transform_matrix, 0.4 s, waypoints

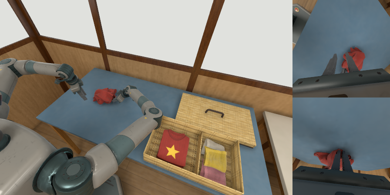R 690 76 798, 1 70 -71, -100 0 0, 8. L 533 209 942, 17 0 -99, 70 70 12, 36. Base. Camera 64 -476 1658, 64 26 -72, 38 -93 1
right matrix: -0.001 -1.000 0.006 0.690 -0.710 0.005 0.704 0.076 -0.704 -0.003 -0.710 0.798; gripper: 0.008
left matrix: -0.693 0.700 0.171 0.533 0.710 0.704 -0.003 0.209 -0.122 0.120 -0.985 0.942; gripper: 0.036
base: 0.000 0.000 0.000

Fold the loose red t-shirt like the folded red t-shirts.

right matrix: 0.005 -1.000 0.012 0.690 -0.706 0.005 0.708 0.076 -0.708 -0.013 -0.706 0.798; gripper: 0.003
left matrix: -0.693 0.700 0.171 0.533 0.710 0.704 -0.002 0.208 -0.122 0.120 -0.985 0.942
